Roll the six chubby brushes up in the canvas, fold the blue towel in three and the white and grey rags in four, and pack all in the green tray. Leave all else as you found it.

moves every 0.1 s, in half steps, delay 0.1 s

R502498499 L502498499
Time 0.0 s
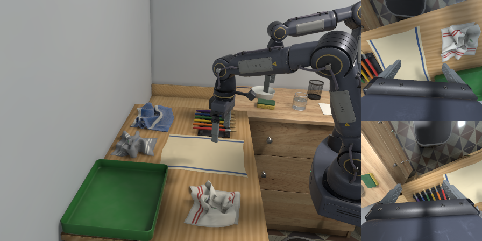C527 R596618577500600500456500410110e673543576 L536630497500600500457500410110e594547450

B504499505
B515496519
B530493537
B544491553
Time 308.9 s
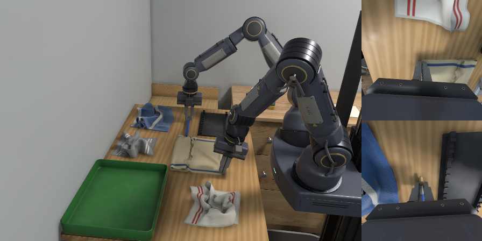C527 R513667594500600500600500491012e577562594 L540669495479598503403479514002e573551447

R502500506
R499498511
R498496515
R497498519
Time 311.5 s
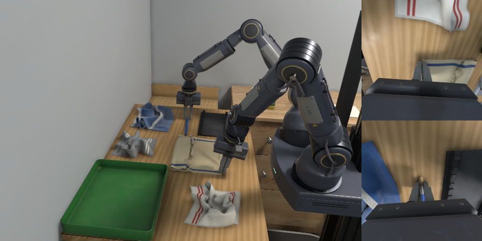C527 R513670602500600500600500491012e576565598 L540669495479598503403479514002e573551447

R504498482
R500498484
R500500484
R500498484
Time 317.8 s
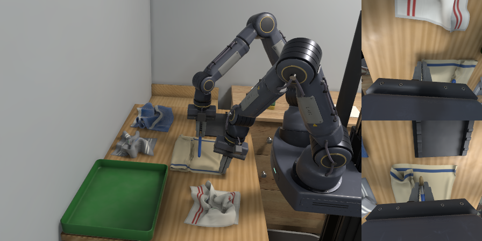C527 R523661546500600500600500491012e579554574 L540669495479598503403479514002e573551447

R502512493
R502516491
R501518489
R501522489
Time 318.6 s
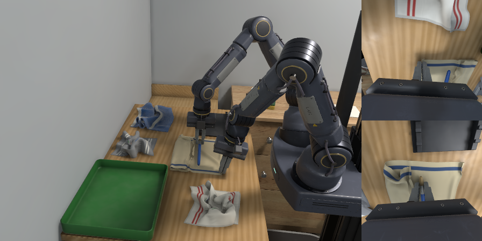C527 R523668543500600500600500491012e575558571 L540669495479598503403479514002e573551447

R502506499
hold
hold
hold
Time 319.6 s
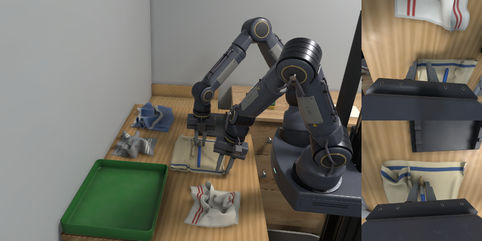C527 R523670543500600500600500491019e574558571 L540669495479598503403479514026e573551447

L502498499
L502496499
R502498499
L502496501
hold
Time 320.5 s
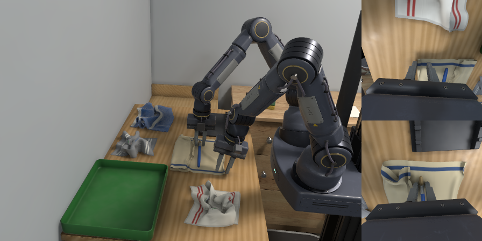C527 R523670543500600500600500491019e574558571 L540668495479598503403479514026e573551447

R502478501 L500478500499500498500
R502470501 L498470501499500496500
R500466506500502500500 L486466502498500494500
R497468511 L474468505499500490500
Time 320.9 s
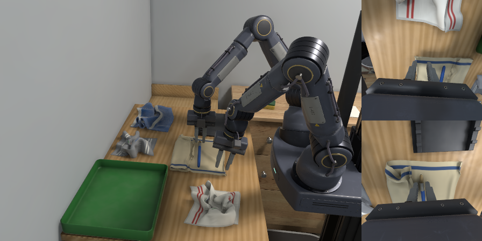C527 R523664543500600500600500491019e577556572 L538662495482598502403482514026e576550444

R496476516500502500500 L465476508499500490500
R494482516500502500500 L458484507499500490500
R492486517500504500500 L456488508499500490500
R493486519 L454488506499500488500e460526498
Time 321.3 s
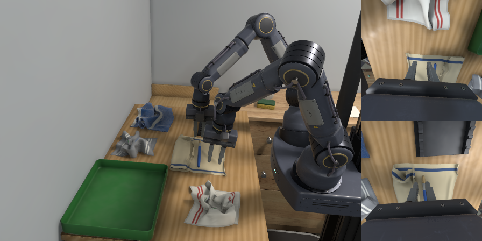C527 R522660546500600500599500489019e578555574 L531659497489599502402489514026e573552444

R493488521500502500500 L454492506497500490500e459528501
R491492521500502500500 L455496508498500492500
R489496520500502500500 L455502508498500494500
R487498520500502500500 L456504506498500494500
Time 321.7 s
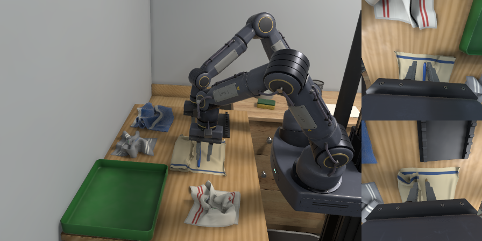C527 R520659550500600500599500487019e579555576 L521657498496600501401496514026e565557444

R489500520 L460504505499500496500
R492500515500502500500 L466504505499500498500
R496498509 L478502504499500498500
R498498507 L488500503
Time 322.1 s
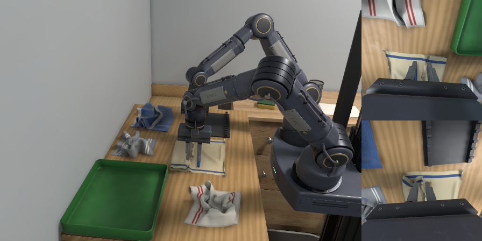C527 R517659554500600500599500486019e578556577 L513659499500600500401500514026e558563447

hold
L500498500
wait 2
R502502499 L500502500
R502504499 L498506501
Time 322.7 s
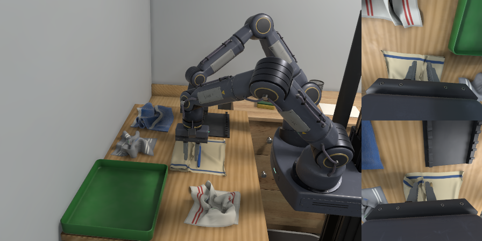C527 R517659554500600500599500486019e578556577 L512659500500600500401500514026e558563447

R504510499 L494512502
R504514499 L490516501
R506520498e491506488 L486520502
R504520499 L486524502
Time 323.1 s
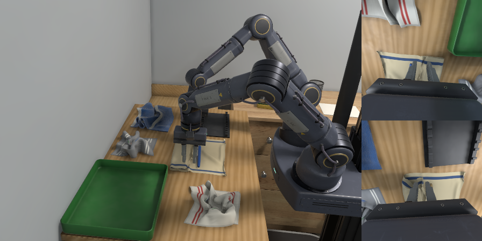C527 R517662554500600500599500486019e576557576 L510662500500600500401500514026e555566448

R503520497 L492522500
R501518498 L496518499
R504518499 L500516500
R502516501 L502516499
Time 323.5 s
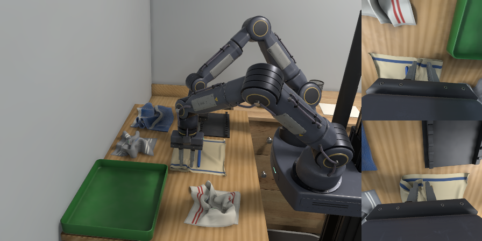C527 R517666554500600500599500486019e575558575 L508666500500600500401500514026e553568449

R502514501 L502514499
R502512501 L504514499
R502510499 L504516501
R500506500 L504518499
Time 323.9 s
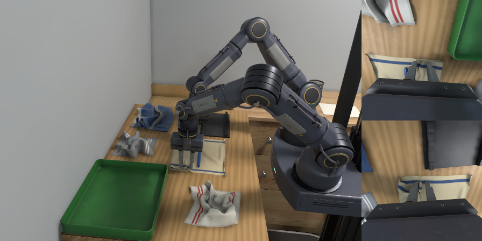C527 R518669554500600500599500486019e573559575 L508667500499600500401499514026e552568449

hold
hold
hold
L504516501
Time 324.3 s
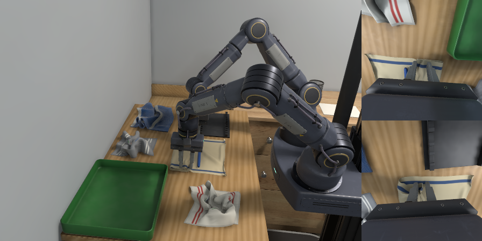C527 R517669554500600500599500486019e573560575 L508668500498600500401498514026e552568449

L504514499499500498500
L506508498500500500500
L506504498
L504498499499500502500
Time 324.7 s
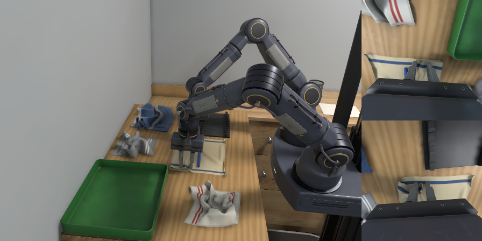C527 R517669554500600500599500486019e573560575 L508667500498600501401498514026e553568449

L504492499500500506500
L506490498502500514500
L505492496502500522500
L505498496503500526500
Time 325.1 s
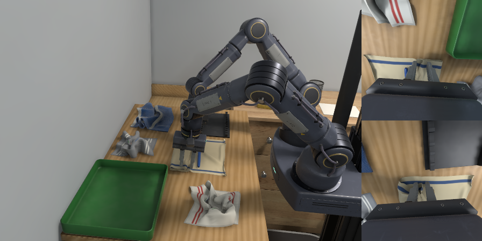C527 R517669554500600500599500486019e573559575 L508666499488599502402488514026e557564448

L504504499503500526500
L504508499502500516500
L504508501
L502506499
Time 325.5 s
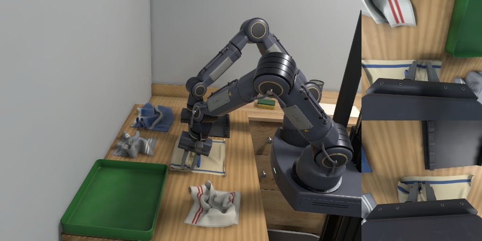C527 R517669554500600500599500486019e573559575 L509668499476597503404476514026e560561449

L502504499
L502502499
hold
hold
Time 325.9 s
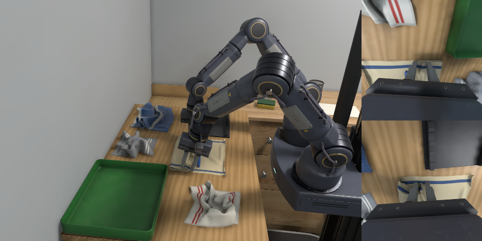C527 R517669554500600500599500486019e573559575 L509668499476597504404476514026e559561449

R502500499500500500497 L502502499500500500497
L504502499
hold
L504502501
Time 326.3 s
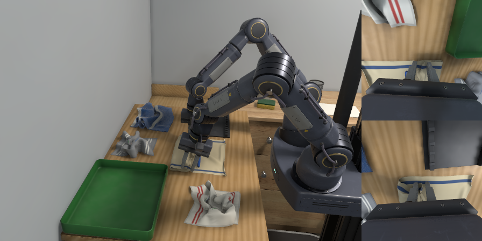C527 R517669554500600500599500486019e573560575 L509668499476597504404476514026e559561449

R502498501500500500497 L506502500
L506504500500500500497
R502500499500500500497
R500500500 L504502499500500500497
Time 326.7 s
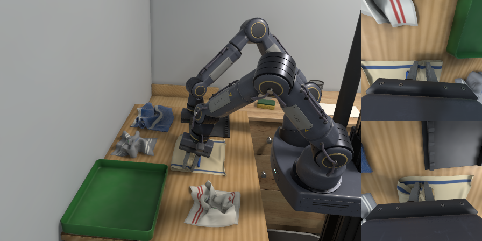C527 R517669554500600500599500486009e573559575 L509669499476597504404475513021e560561449

R500500500500500500497 L506504498
L506504498499500498497
R502498499500500500497
L506504498498500499497
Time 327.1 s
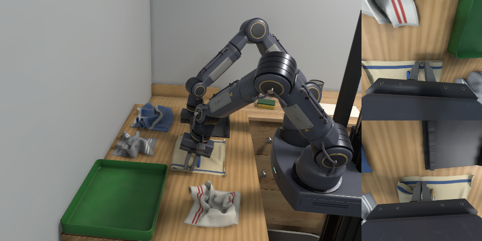C527 R517669554500600500599500486002e573560575 L510669499476597504404475513015e560560449

hold
L506504500500502500497
hold
R502500501501500502508 L506504498
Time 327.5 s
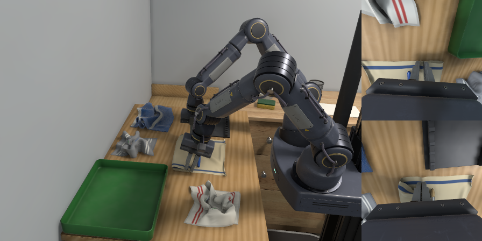C527 R517669554500600500599500486002e573560575 L510669499475597504404475514011e560560449

hold
hold
R502498499
hold
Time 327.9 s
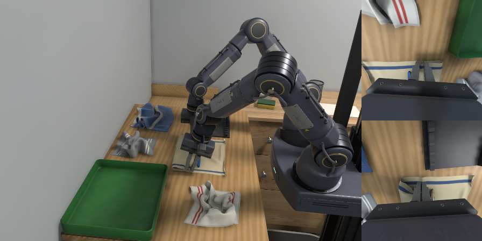C527 R517669554499600500599501486002e573559575 L511669499475597504404475514011e560560449

hold
hold
hold
L502502499499498498507
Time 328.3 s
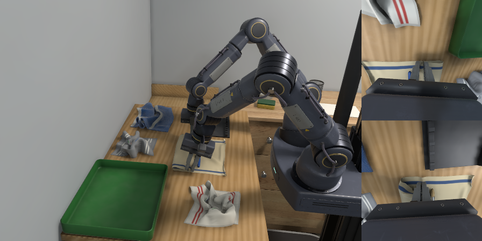C527 R517669554500600500599501486002e573559575 L511669499475597504404475514011e560560449

L500500500
hold
hold
L503500497
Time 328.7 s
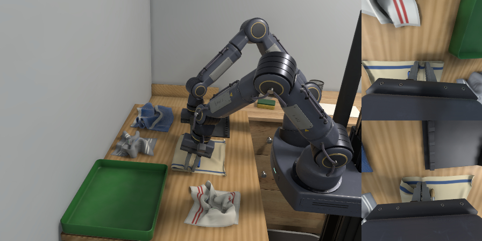C527 R517669554500600500599500486002e573559575 L511669499476597504404476513018e560560449

L503500495
L502500493
L500500492
L500500492
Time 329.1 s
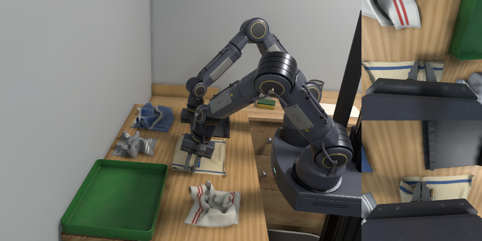C527 R517669554500600500599501486002e573559575 L511669498476597504404476513018e560560449

L500500494
L501500496
hold
hold
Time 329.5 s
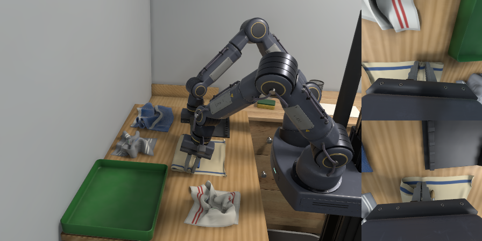C527 R517669554500600500599501486002e573559575 L510669497476597504404476513018e561560448

hold
L502498499498500501496
hold
hold
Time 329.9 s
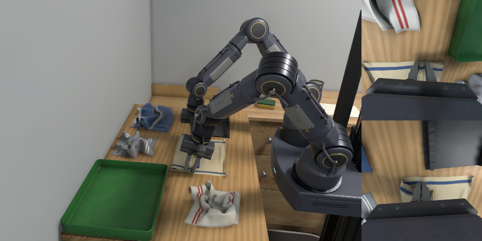C527 R517669554500600500599500486002e573559575 L510669497476597503404476514018e561560448

hold
L501500502500502500496
hold
L502500499500500500497
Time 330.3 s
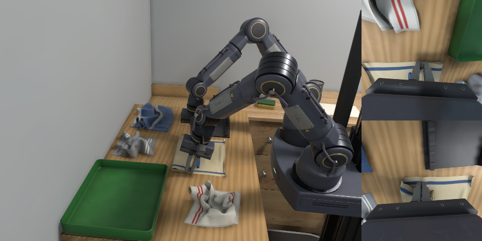C527 R517669554500600500599500486002e573559575 L510669497476597503404476514010e561560448

hold
L502498499500500500497
hold
hold
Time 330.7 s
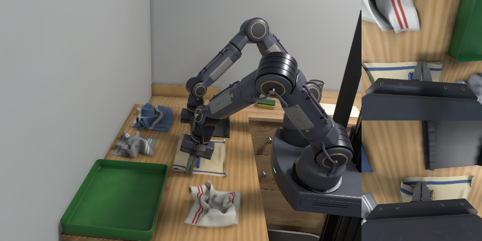C527 R517669554500600500599501486002e573559575 L510669497476597503404476514003e560560448

hold
R502500501500500500492
hold
hold
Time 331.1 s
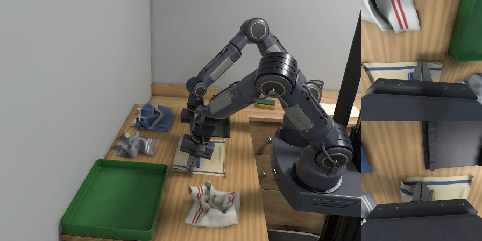C527 R517670554500600500599500486002e573559575 L510669497476597503404476514003e560560448

R502498499
hold
hold
hold
hold
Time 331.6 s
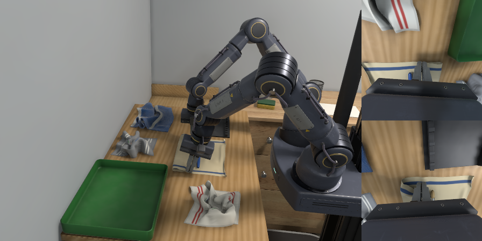C527 R517669554500600500599500486002e573559575 L510669497476597503404476514003e560560448

R502496501 L502498501
R502494501501500502500 L502494501
R504490501501500504500 L501490502
R504484501500500508500 L498486501
R505478503501500510500 L498482501
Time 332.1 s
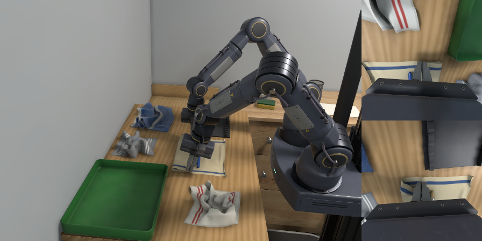C527 R518668554498600501599502486002e575558575 L510668497476597503404476514003e561560448

R505476503501500510500 L499480502
R505476503501500510500 L499480502
R505478505501500512500 L497480503501500502500
R505476505501502512500 L494480502
